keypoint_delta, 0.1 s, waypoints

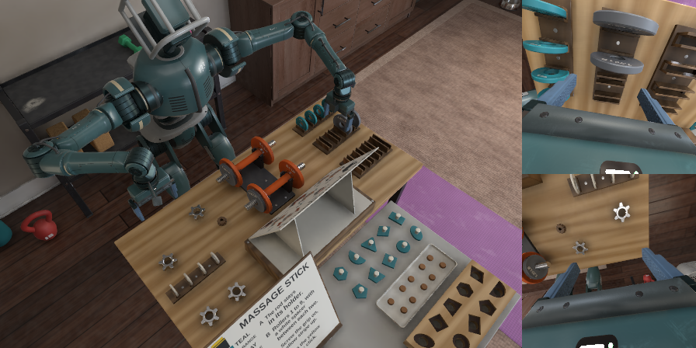R -340 968 631, -1 100 1, -74 0 -67, 110. L 279 1116 1126, -1 100 0, 63 1 -78, 108. Base. Camera 1216, -2 79 61, 100 3 0

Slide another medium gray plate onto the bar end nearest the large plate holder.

R498501501503498497503500498 L535506522507499504497501496 B500499500
